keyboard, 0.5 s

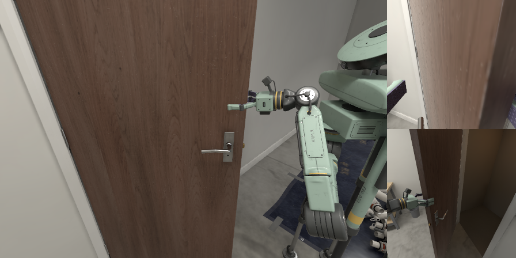R 145 244 713, -89 15 44, 44 0 90, 120. Camera 1455, -1 45 89, 100 3 0

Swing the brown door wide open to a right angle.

> a13 s138 i1 q5 j1
